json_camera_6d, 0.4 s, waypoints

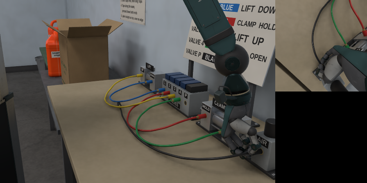R 274 156 681, 50 81 -31, -27 48 83, 0, tips 18 38 105, 19 54 107, 7 45 63. Base. Camera 406, 1 -95 -32
{"arm": {"position": [0.274, 0.156, 0.681], "rotation": [-0.826, 0.333, -0.456, -0.266, 0.483, 0.834], "gripper": 0.000, "thumb": [0.018, 0.038, 0.105], "index": [0.019, 0.054, 0.107], "middle": [0.007, 0.045, 0.063]}, "base": [0.000, 0.000, 0.000]}

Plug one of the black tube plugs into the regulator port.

{"arm": {"position": [0.270, 0.157, 0.679], "rotation": [-0.831, 0.330, -0.449, -0.261, 0.481, 0.837], "gripper": 0.001, "thumb": [0.021, 0.057, 0.093], "index": [0.023, 0.036, 0.094], "middle": [0.007, 0.045, 0.063]}, "base": [0.000, 0.000, 0.001]}
